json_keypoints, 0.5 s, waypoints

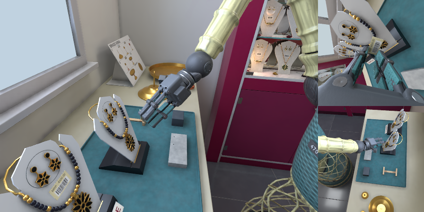R 699 4 163, 59 57 -57, -54 -24 -81, 25. Base. Camera 624 441 457, 9 -86 -50, -99 -13 4
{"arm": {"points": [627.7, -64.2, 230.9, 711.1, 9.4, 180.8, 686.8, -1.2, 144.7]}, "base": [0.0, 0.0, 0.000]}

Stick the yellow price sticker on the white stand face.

{"arm": {"points": [654.8, -10.5, 208.9, 757.6, 48.4, 180.2, 738.2, 47.9, 142.0]}}
